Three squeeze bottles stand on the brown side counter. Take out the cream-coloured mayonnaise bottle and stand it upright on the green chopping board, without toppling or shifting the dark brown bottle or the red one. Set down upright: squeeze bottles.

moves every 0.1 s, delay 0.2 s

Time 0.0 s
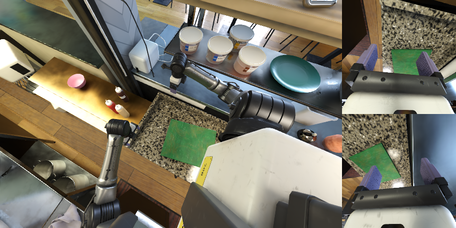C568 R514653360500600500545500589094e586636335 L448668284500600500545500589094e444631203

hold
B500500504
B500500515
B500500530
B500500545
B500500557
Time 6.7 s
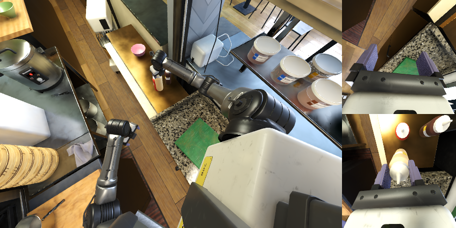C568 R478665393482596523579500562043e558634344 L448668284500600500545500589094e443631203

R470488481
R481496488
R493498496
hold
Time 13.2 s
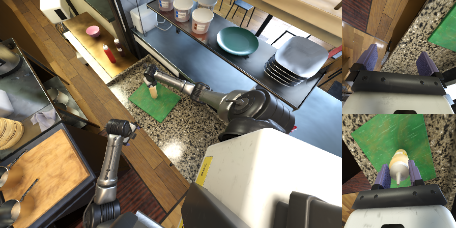C568 R466684386482596523578500562043e546639337 L448668284500600500545500589094e444631203

hold
hold
R500500500500500500515
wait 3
R500500500
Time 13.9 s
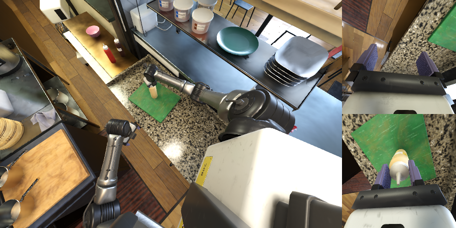C568 R466684386482596523578500562046e546639337 L448668284500600500545500589094e444631203

hold
R501495499500500500536
R503484496
R506472493
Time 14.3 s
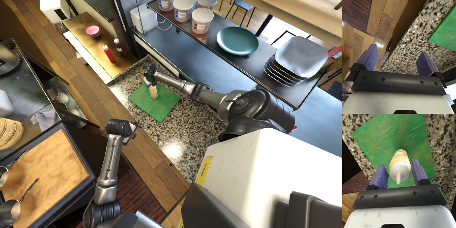C568 R465684386482596523578500562062e546639337 L448668284500600500545500589094e444631203

R508464490
R509460488
R510460487500500500500
R510463487
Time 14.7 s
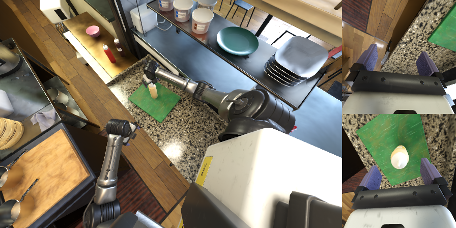C568 R468671382482596523578500562094e550638338 L448668284500600500545500589094e444631203

R509467489
R507476492
R503488496
hold
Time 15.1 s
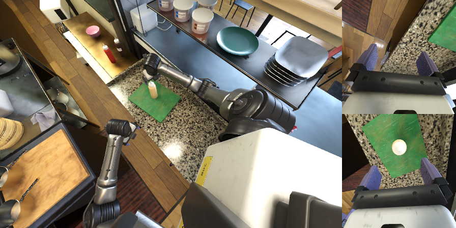C568 R472657377481595523578500562094e554637341 L448668284500600500545500589094e444631203

R500500500
hold
hold
hold
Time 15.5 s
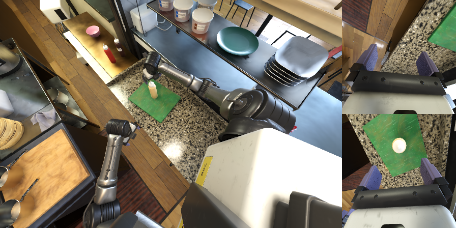C568 R473655377482596523578500562094e555636341 L448668284500600500545500589094e444631203

hold
hold
hold
hold
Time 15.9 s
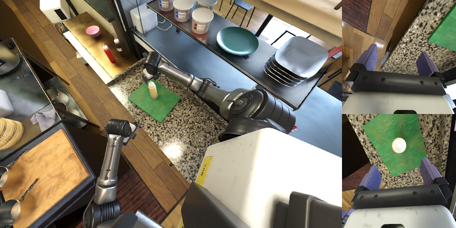C568 R473655377482596523578500562094e555636341 L448668284500600500545500589094e444631203

done
